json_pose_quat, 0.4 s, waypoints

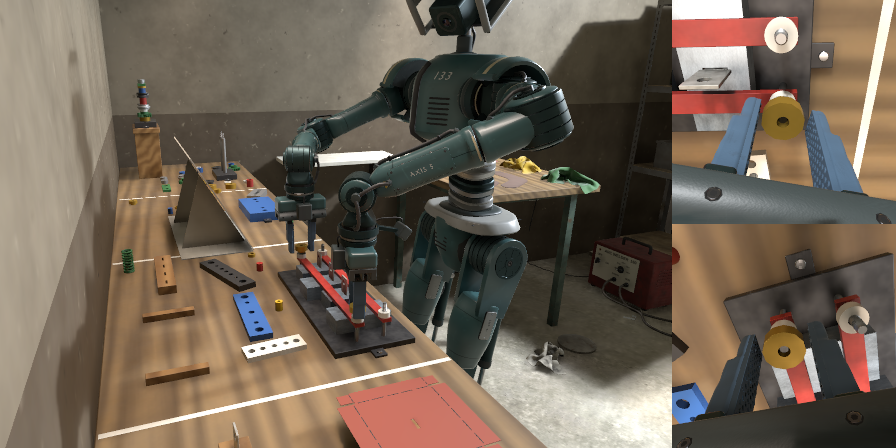R 462 35 930, -1 1 -100, -100 4 1, 37. L 462 372 932, -1 0 -100, 24 97 0, 36. Base. Camera 792 1128 1344, -34 -89 -30, -94 35 1
{"right": {"position": [0.462, 0.035, 0.930], "rotation": [0.002, 0.694, -0.720, -0.005], "gripper": 0.037}, "left": {"position": [0.462, 0.372, 0.932], "rotation": [0.003, -0.120, -0.993, 0.000], "gripper": 0.036}, "base": [0.000, 0.000, 0.000]}

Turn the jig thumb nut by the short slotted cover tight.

{"right": {"position": [0.462, 0.035, 0.932], "rotation": [0.004, 0.918, -0.396, -0.005]}, "left": {"position": [0.460, 0.373, 0.932], "rotation": [0.003, 0.284, -0.959, 0.002], "gripper": 0.042}}
